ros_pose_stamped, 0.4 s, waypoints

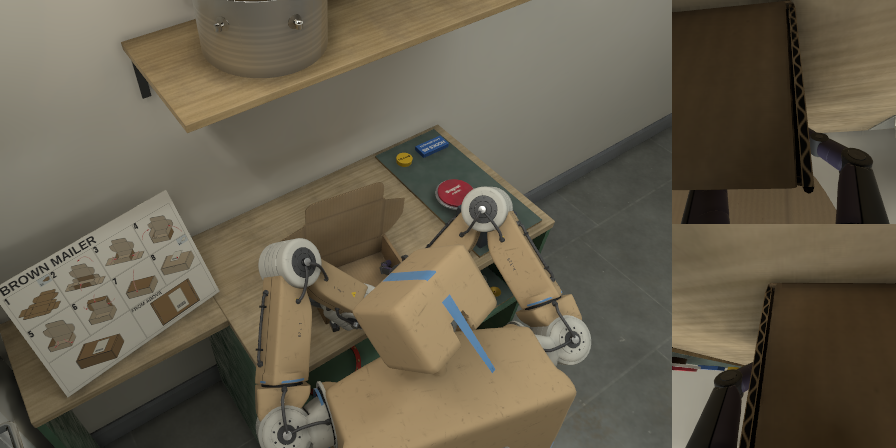R 475 -125 23, 78 0 -62, -3 100 -3, 3, tips 0 -9 145, 0 10 145. L 460 97 49, 80 5 -60, -6 100 0, 43, tips 0 25 145, 0 -35 146. Base. Camera -386 334 1269, 62 -22 -75, -32 -95 0
right_pose: {position: {x: 0.4748, y: -0.1247, z: 0.0230}, orientation: {x: -0.019, y: 0.901, z: -0.010, w: 0.433}}
right_gripper: {position: 0.0028}
right_thumb: {thumb_x: 0.0000, thumb_y: -0.0095, thumb_z: 0.1454}
right_index: {index_x: 0.0000, index_y: 0.0100, index_z: 0.1453}
left_pose: {position: {x: 0.4596, y: 0.0974, z: 0.0492}, orientation: {x: -0.028, y: 0.893, z: 0.012, w: 0.448}}
left_gripper: {position: 0.0433}
left_thumb: {thumb_x: 0.0000, thumb_y: 0.0253, thumb_z: 0.1451}
left_index: {index_x: 0.0000, index_y: -0.0346, index_z: 0.1463}
base: {forward: 0.0000, left: 0.0000, turn_left: 0.000}

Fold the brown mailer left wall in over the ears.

right_pose: {position: {x: 0.4768, y: -0.1256, z: 0.0200}, orientation: {x: -0.021, y: 0.895, z: -0.006, w: 0.446}}
right_gripper: {position: 0.0000}
right_thumb: {thumb_x: 0.0000, thumb_y: 0.0135, thumb_z: 0.1324}
right_index: {index_x: 0.0000, index_y: -0.0218, index_z: 0.1265}
left_pose: {position: {x: 0.4573, y: 0.0970, z: 0.0338}, orientation: {x: -0.009, y: 0.894, z: 0.002, w: 0.448}}
left_gripper: {position: 0.0266}
left_thumb: {thumb_x: 0.0000, thumb_y: 0.0183, thumb_z: 0.1441}
left_index: {index_x: 0.0000, index_y: -0.0238, index_z: 0.1451}
base: {forward: -0.0002, left: -0.0001, turn_left: 0.000}
